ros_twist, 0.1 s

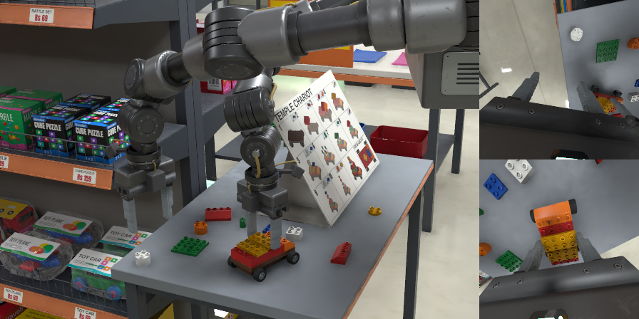R 423 13 68, 0 0 -100, -75 66 0, 63. L 640 101 149, 0 0 -100, -65 -76 0, 74. Base. Camera 269 1327 788, 14 -92 -38, -99 -13 -4

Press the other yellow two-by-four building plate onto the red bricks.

right_twist: {linear: {x: -0.001, y: 0.001, z: -0.040}, angular: {x: 0.00, y: 0.00, z: 0.00}}
right_gripper: {position: 0.053}
left_twist: {linear: {x: 0.000, y: 0.000, z: 0.000}, angular: {x: 0.00, y: 0.00, z: 0.00}}
left_gripper: {position: 0.074}
cmd_vel: {linear: {x: 0.000, y: 0.000}, angular: {z: 0.00}}
